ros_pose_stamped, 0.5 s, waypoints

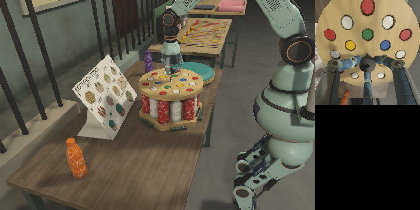R 498 5 247, 0 -1 -100, -87 50 -1, 33, tips 0 -25 145, 21 12 145, -21 12 145. Base. Camera 186 1024 724, 30 -79 -54, -94 -34 -4
pose: {position: {x: 0.4984, y: 0.0054, z: 0.2475}, orientation: {x: -0.500, y: 0.866, z: -0.004, w: 0.000}}
gripper: {position: 0.0328}
thumb: {thumb_x: 0.0000, thumb_y: -0.0251, thumb_z: 0.1453}
index: {index_x: 0.0206, index_y: 0.0118, index_z: 0.1451}
middle: {middle_x: -0.0211, middle_y: 0.0121, middle_z: 0.1448}
base: {forward: 0.0000, left: 0.0000, turn_left: 0.000}

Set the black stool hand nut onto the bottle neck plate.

pose: {position: {x: 0.4977, y: 0.0047, z: 0.2284}, orientation: {x: -0.500, y: 0.866, z: -0.005, w: 0.001}}
gripper: {position: 0.0182}
thumb: {thumb_x: 0.0000, thumb_y: -0.0147, thumb_z: 0.1415}
index: {index_x: 0.0060, index_y: 0.0032, index_z: 0.1384}
middle: {middle_x: -0.0073, middle_y: 0.0057, middle_z: 0.1388}
base: {forward: 0.0002, left: -0.0002, turn_left: 0.000}
